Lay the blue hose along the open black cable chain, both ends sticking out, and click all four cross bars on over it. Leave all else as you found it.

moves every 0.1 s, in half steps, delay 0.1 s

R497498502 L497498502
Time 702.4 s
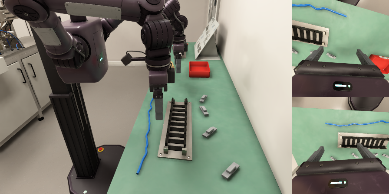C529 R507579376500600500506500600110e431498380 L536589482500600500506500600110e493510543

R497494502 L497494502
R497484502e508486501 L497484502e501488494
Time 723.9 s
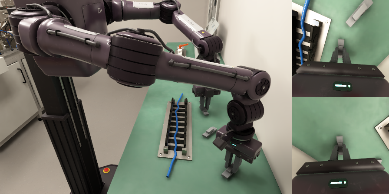C529 R560625354500600500436500577013e493527339 L561625439500600500600500509013e526523495

R487450515500470500500 L494460501500528500500
R477446527500446500500 L488460502500550500500
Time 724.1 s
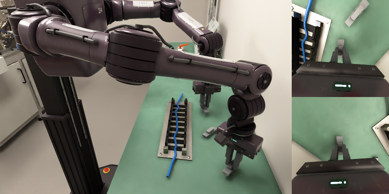C529 R560620355500600500432500573013e492525338 L561621439500600500600500505013e526521496

R471452539500436500500e496458493 L484460503500558500500e503462504
R467464548500434500500 L480464504500560500500e499464506
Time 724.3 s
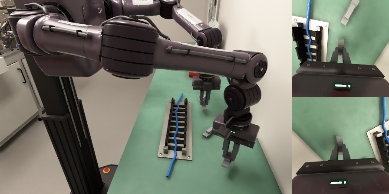C529 R557614358500600500417500556013e491521336 L560617439500600500599500483013e526518497

R464476554500434500500 L475468505500562500500e497466507
R463484557500436502500 L469474506500562500500
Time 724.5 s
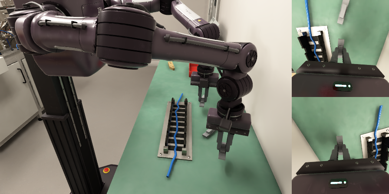C529 R554611364501600500406500533013e490516335 L558613439500600500592500461013e525513498

R463488557500436502500 L467478507500560500500
R461488557500436500500 L462482506500560500500
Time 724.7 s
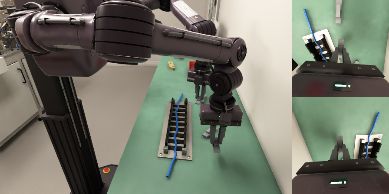C529 R550610370500600500400500509013e490514334 L555610440500600500580500440013e525510500

R461490557500436500500 L460488506500560500500
R461492557500436500500 L460492506500560500500
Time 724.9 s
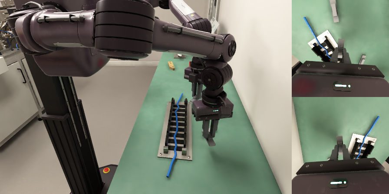C529 R546609376500600500401500484013e490512335 L551609440500600500564500424013e524507502

R461492557500434500500 L458494506500562502500
R461494557500434500500e512482520 L459496508500562502500e496482501
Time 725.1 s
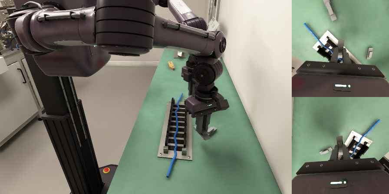C529 R542608382500600500408500460013e491511336 L546608441500600500545500411013e524506503

R463496557500436500500 L458498506500560500500e496480501
R463496557500436500500 L458500506500560500500e496484503
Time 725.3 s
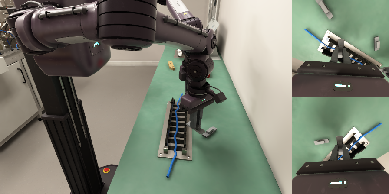C529 R538607388500600500421500438013e492509338 L542608442499600500523500403013e523503504

R461498557502436500500 L458504506500558500500e498490500
R463500557502436500500 L462508506500550500500e498492502
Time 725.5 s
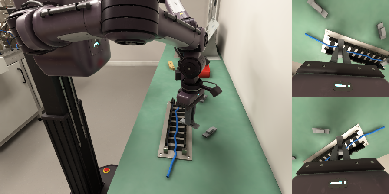C529 R534607395500600500439500421013e493507340 L538608442500600500500500400013e523501505

R462506555500438500500 L470516504500530500500
R465512550500444500500 L482520502500510500500
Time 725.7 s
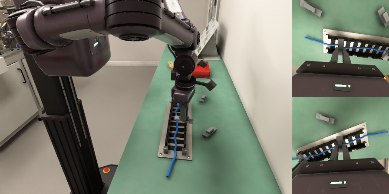C529 R530608401500600500460500408013e494506343 L534609443500600500483500402013e522500505

R475516536500466500500 L490512500
R486520519500488500500
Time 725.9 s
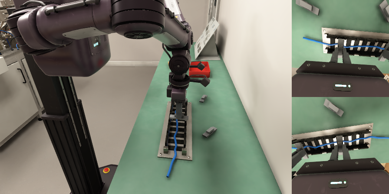C529 R526609406500600500479500402013e496506346 L532612443500600500481500402013e523501504

R491514508
hold
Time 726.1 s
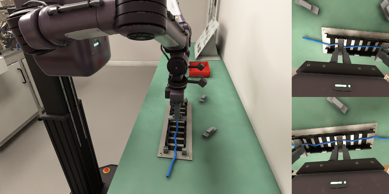C529 R525612408500600500481500402013e497507348 L532612443500600500481500402013e523502504

hold
L498498500
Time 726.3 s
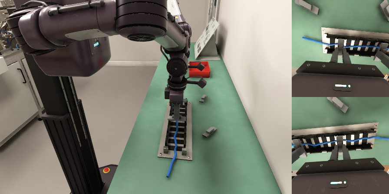C529 R525612408500600500481500402013e497507348 L532612443500600500481500402013e523502504

hold
R500498500
R500502500 L498502500
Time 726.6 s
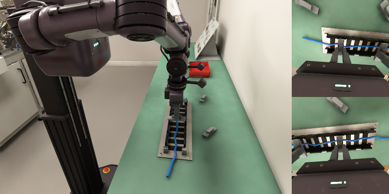C529 R525612408500600500481500402013e497507348 L532612443500600500481500402013e523502505

R500510498 L500510498
R500512498 L499512496500502500500
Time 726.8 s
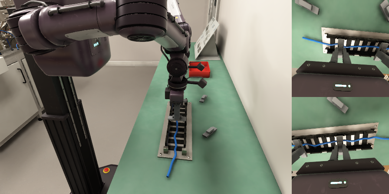C529 R525612408500600500481500402013e497508349 L532612443500600500481500402013e523502505

R498508498 L498508498
hold
